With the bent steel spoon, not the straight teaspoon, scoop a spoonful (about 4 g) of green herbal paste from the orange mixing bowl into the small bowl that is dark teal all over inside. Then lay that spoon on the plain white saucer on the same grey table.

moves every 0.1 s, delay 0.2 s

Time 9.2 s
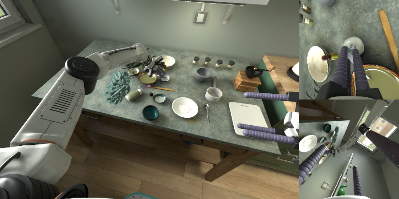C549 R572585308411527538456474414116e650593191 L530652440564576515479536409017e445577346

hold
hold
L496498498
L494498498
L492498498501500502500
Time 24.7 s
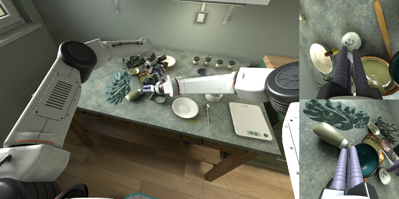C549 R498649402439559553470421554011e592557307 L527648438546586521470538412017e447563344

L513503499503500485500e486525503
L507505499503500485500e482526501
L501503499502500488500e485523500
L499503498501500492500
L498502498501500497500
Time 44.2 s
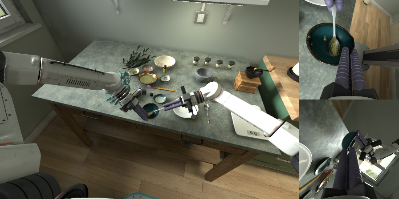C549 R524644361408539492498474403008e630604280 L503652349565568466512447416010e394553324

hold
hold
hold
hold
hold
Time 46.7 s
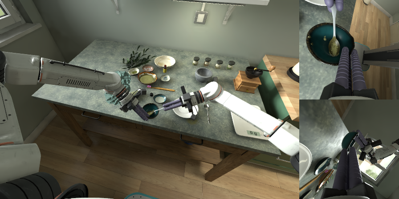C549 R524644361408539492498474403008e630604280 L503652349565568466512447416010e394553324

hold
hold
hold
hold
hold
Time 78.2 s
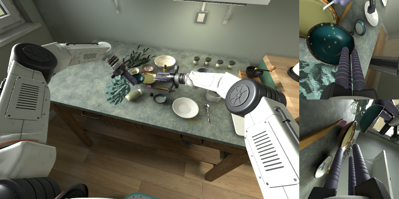C550 R518646427419533549442464427030e578573312 L485644408567568470537435434010e417562338

hold
hold
R501499498
R502499498
hold
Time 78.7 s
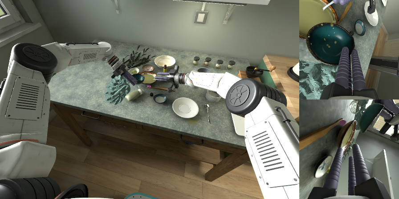C550 R518646428419533549441463428030e578572312 L485644408567568470537435434010e417562338

hold
hold
hold
hold
hold
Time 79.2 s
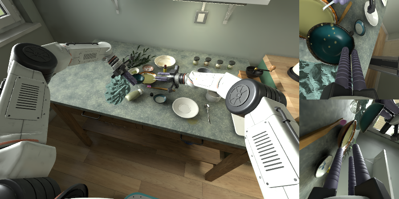C550 R518646428419533549441463428030e578573312 L485644408567568470537435434010e417562338

R502505497
R504510497501500500500
R505511497
R505508497500500500495
R503506497
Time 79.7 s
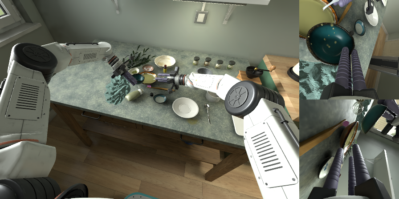C549 R519649427419533549441464428030e578575312 L485644408567568470537435434010e417562338

R502503498
hold
R501499497
hold
hold
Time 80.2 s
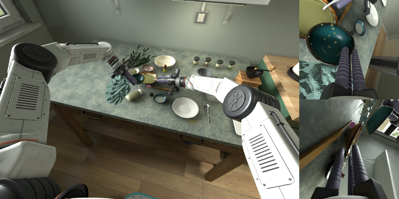C550 R520652427419533549441463428025e578578312 L485644408567568470537435434010e417562338

hold
hold
hold
R499496498501500500508
R498493498
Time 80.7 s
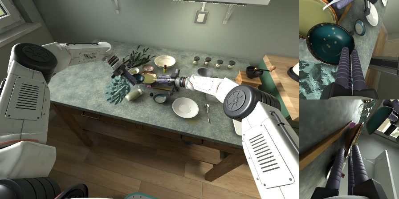C550 R520652427419533549441463428025e578578312 L485644408567568470537435434010e417562338

R497487498500500500500
R496482499501500499500
R494481498506497496500
R494482498513494492500
R496487498522491487500
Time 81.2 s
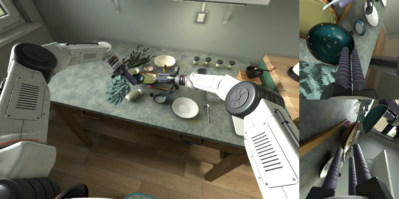C550 R519648427420533550441465428033e578574312 L485644408567568470537435434010e417562338

R497491498529488483500e494500500
R498495497532486481500
R499497497533486480500
R501498497533486480500
R501498497533486480500
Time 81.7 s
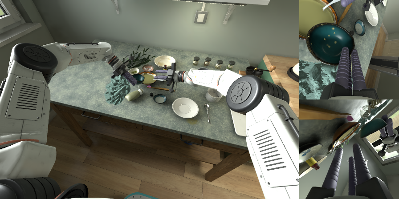C550 R516642427419533549454515413033e577570312 L485644408567568470537435434010e417562338

R500499497532486480500
R500499497532486481500e495506500
R500499496532486481500
R500499497532486481500
R501500497532487481500
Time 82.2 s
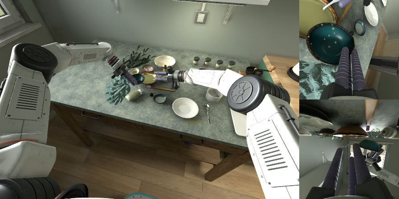C550 R516643427419534548493576435033e577570312 L485645408567568470537435434010e417563338

R502502497532487480500
R503504497531487481500
R504508498523490486500
R507512499514494491500
R508512499507497496500
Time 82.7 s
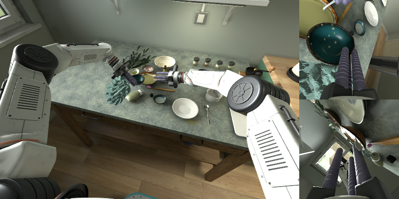C550 R516645427420535548536593493033e578571312 L485645408567568470537435434010e417563338

R507511498502499499495
R506509498
R505507498500500500491
R503504498
R502501498
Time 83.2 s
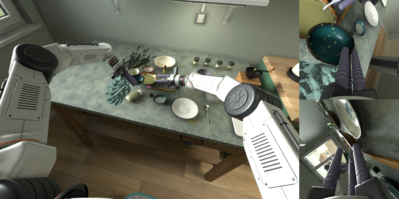C550 R519652427420536548544590507031e578578312 L485645408567568470537435434010e417563338

hold
hold
hold
hold
hold
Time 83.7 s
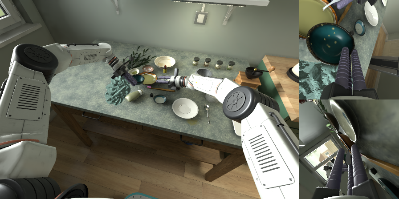C550 R520654427420536547544590507024e578580312 L485645408567568470537435434010e417563338

R500498497
hold
hold
hold
hold
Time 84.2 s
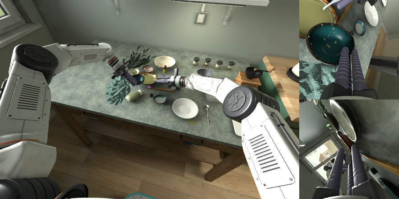C550 R520654427420536548544590507024e578579312 L485645408567568470537435434010e417563338

hold
hold
R501498497
hold
hold
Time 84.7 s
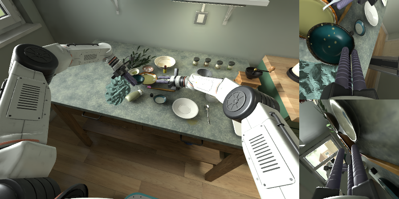C550 R520654427420536548544590507024e578579312 L485645408567568470537435434010e417563338

hold
hold
hold
hold
hold
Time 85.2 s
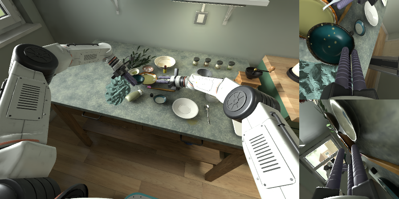C550 R520653427420536548544590507024e579579312 L485645408567568470537435434010e417563338

hold
hold
hold
hold
hold
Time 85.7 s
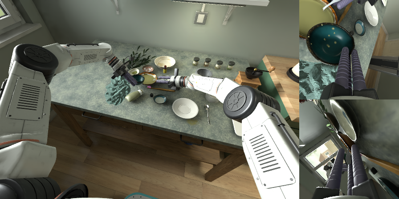C550 R520653427420536548544590507024e579579312 L485645408567568470537435434010e417563338

hold
hold
hold
hold
hold
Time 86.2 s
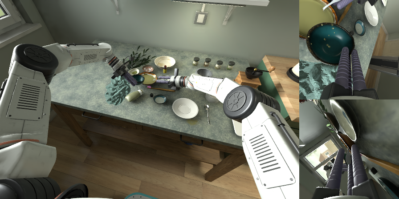C550 R520653427420536548544590507024e579579312 L485645408567568470537435434010e417563338

hold
hold
hold
hold
hold
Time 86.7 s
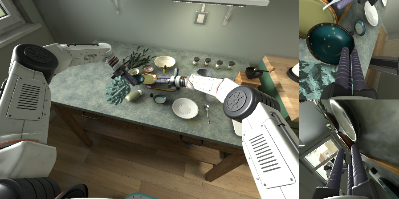C550 R520653427420536548544590507024e579579312 L485645408567568470537435434010e417563338

hold
hold
hold
hold
hold
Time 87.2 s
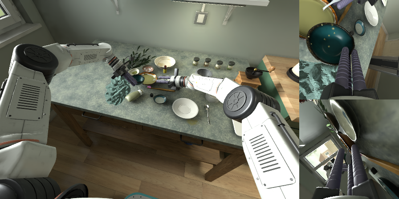C550 R520653427420536548544590507024e579579312 L485645408567568470537435434010e417563338

hold
hold
hold
hold
hold
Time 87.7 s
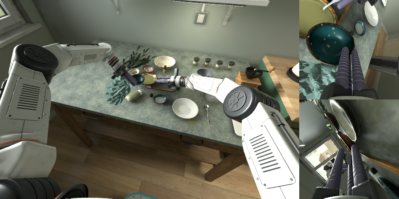C550 R520653427420536548544590507024e579579312 L485645408567568470537435434010e417563338

hold
hold
hold
hold
hold
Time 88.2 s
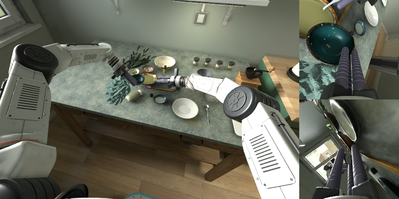C550 R520653427420536548544590507024e579579312 L485645408567568470537435434010e417563338

hold
hold
hold
hold
hold
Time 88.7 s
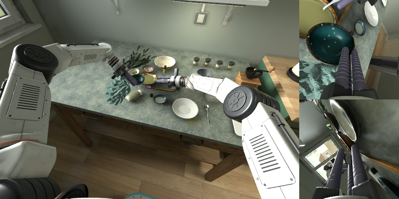C550 R520653427420536548544590507024e579579312 L485645408567568470537435434010e417563338

hold
hold
hold
hold
hold
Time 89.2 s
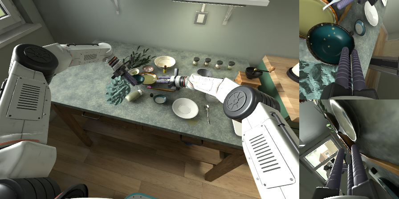C550 R520653427420536548544590507024e579579312 L485645408567568470537435434010e417563338

hold
hold
hold
hold
hold
